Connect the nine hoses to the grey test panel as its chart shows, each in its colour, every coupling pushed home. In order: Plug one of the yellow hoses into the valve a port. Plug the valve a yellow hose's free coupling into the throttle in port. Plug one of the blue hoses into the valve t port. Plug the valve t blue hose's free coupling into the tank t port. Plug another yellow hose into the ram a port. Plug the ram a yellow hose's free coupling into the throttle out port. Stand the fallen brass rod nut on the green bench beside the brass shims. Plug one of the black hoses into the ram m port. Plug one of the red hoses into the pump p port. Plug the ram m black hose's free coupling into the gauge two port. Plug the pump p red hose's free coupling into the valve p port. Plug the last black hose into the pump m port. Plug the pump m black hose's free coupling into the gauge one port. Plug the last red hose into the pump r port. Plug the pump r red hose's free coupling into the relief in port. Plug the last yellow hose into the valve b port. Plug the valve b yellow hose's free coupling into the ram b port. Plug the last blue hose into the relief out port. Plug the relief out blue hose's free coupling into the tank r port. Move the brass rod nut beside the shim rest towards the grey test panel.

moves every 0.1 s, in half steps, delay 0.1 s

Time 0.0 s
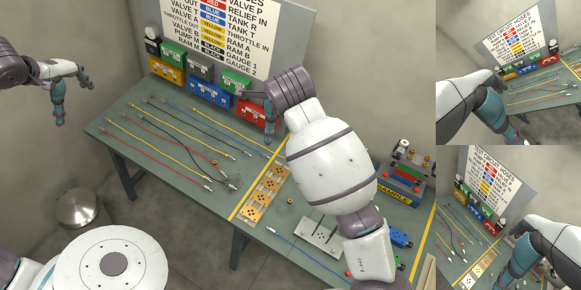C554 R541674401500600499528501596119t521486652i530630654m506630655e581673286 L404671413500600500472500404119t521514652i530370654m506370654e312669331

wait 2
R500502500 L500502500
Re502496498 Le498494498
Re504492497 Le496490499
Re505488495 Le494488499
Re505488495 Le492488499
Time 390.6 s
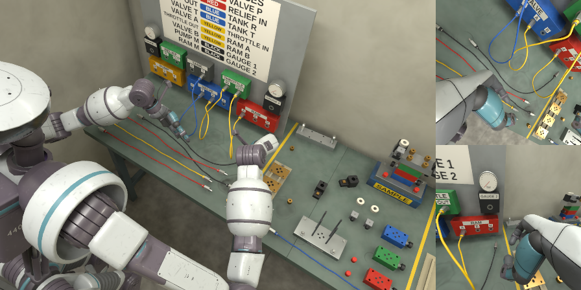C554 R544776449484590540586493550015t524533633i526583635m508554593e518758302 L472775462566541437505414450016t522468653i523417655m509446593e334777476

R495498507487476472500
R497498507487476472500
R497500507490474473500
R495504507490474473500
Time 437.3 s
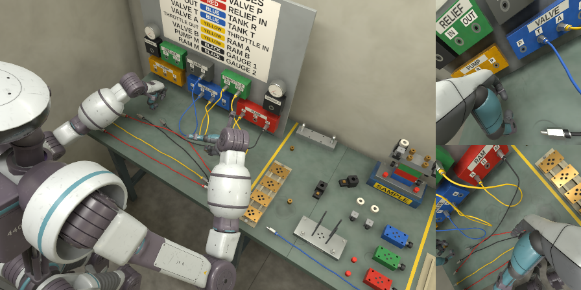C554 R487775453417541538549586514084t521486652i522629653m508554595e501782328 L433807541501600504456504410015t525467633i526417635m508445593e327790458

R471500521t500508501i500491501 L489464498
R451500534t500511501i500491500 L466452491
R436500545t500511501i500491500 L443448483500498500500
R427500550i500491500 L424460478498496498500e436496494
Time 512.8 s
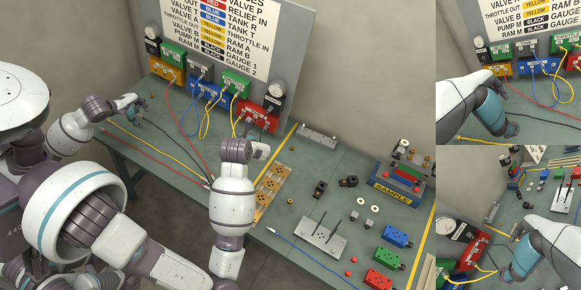C554 R534756443482561578587546484046t522512653i522603653m508554593e504777313 L425778493540592504483512402040t522486653i522405655m508446593e309799431

R472506502483486470500t500501499i499500500 L524496488468484491500t500490500i501506500e568512495
R470508503483486470500t497498499i499505500m500500501 L522498488466484491500t500490500i500505500
R468506503483484470500i500502500 L522496488466486491500t500490500i500504500
R470508503483484470500 L522496488466488491500t500501500i500502500e559506503
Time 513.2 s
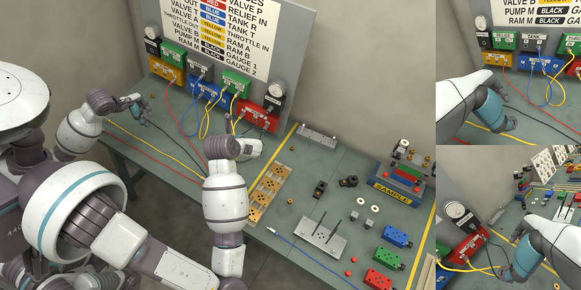C554 R528758443490574567597523489044t520514652i521602653m509554593e509771311 L430777490547587487494489401023t521474653i523414655m508446593e324803429

R470508505483486470500 L522498488465488494500t500496499i501508499m500500498e533494527
R470508505481486471500 L520498489465488494500t500499500i500501500m500500501e512486547
R468506505481484471500 L521496493465490494500t500496500m500500501e514486538
R468512503481484471500 L519500491463492494500t500497501m500500501e515490532
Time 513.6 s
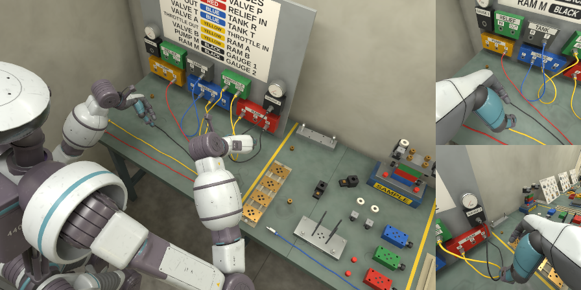C554 R522760444501583556600500499044t519514652i521603653m508554593e514767312 L436776487554579471502464407018t522470653i523419654m508446593e332802433

R472510502483484470500 L521498491463492494500t500495499i501505499m500500499e506486539
R474522502480484475500 L519500491463492496500t499500500i500499500m500500499e495484543
R479530505476482479500 L519498491465492496500t500499500i500499500e491480544
R483542507473482484500 L519500491463494496500t500501501m500500501e487480543
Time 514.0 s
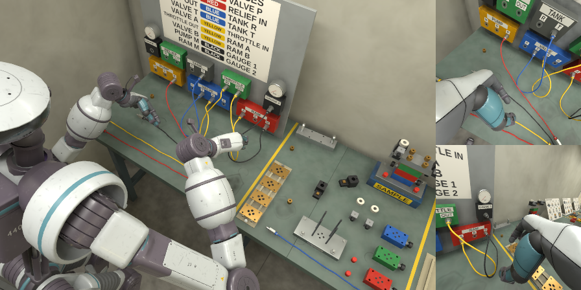C554 R517764443513589544597480513044t519514652i521603653m508554593e517764313 L440775484560566454505440420014t521467653i523419654m509446592e334799441

R489552506470480489500 L519502491463496496500e484482539
R493558507469480495500 L519500491463496496500e489484530
R497564509467482499500 L517500491465496496500e493488521
R491572508467484499500 L513500494473496496500e494494513
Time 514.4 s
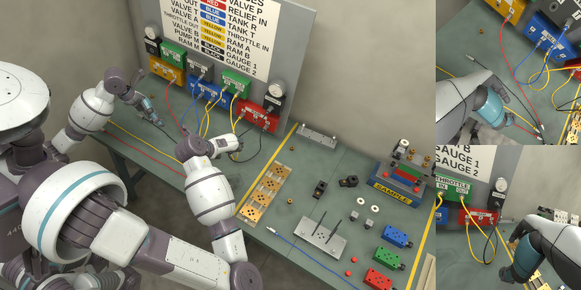C554 R514776444515595526592477531044t519514652i521603653m508554593e519762316 L444775481564549441506420440016t521468654i523417654m509446593e331795449

R483582507469484499500 L508500497481498497500e493496509
R469588507478488500500 L504500497e495498505
R458586505488492500500 L502500500498500498500e496500503
R460568500 L500500500
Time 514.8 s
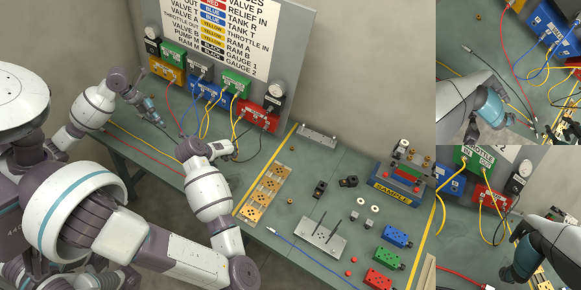C554 R509794445514599508588484545044t519514652i521603653m508554593e518764321 L446775480566541437505414450016t521467654i523417654m509446593e331794451

R470544501
R484522501 L500500500500500500500
L500502500
R500500500
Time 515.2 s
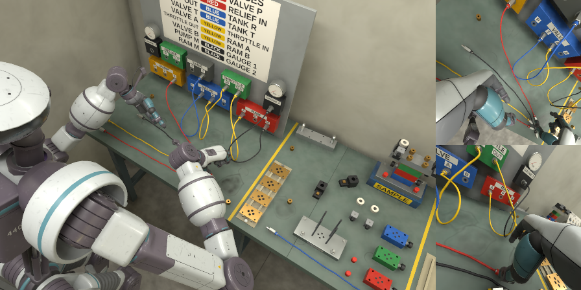C554 R504802445514599508588484545044t519514652i521603653m508554593e513769321 L446775480566541437505414450016t521467654i523417654m509446593e330794452

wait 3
R491512497498498500500
R485526496
R489532496500498502500
R498528500e499500492
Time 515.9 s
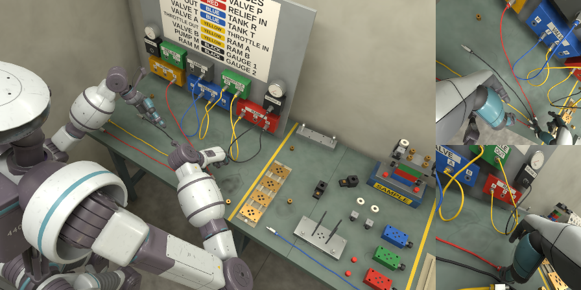C554 R503804444514599507587484546044t519514652i521603653m508554593e513770321 L446775480566541437505414450016t521467654i523417654m509446593e330794451

R515518508
R529508516
R533502519
R535500517
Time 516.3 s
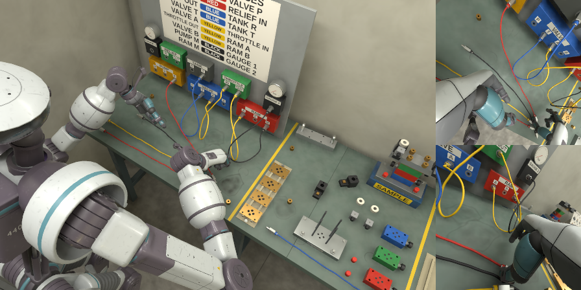C554 R505809446513599507587485547045t519513652i521603653m508554593e513770320 L446775480566541437505414450016t521467654i523417654m509446593e330794451

R533498517
R531498515
hold
R504500501
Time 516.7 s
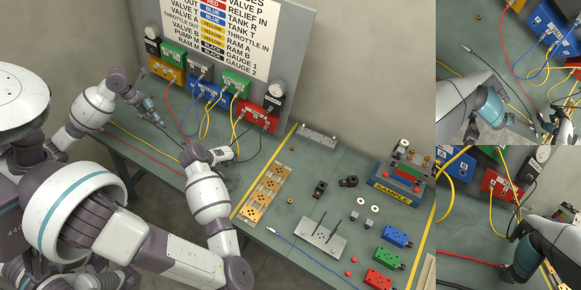C554 R512809449513599507587485547045t519513652i521603653m508554593e514769322 L446775480566541437505414450016t521467654i523417654m509446593e330794451

R500500500
R500500500
hold
R498494498t503501497i500498495
R495478497498498500500t504504492i502494490e511488502
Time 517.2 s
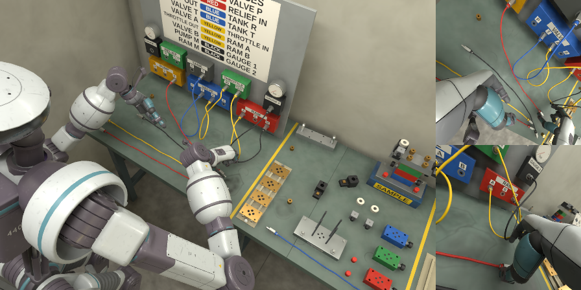C554 R513809450513599508587485547045t519513652i521603653m508554593e514769322 L446775480566541437505414450016t521467654i523417654m509446593e330794451

R495470495496496503500t504508485i502492485
R497480492493492507500t503510484i503491487
R499494492491488509500t501510490i502491493
R501496492492488511500t500510496i501491498
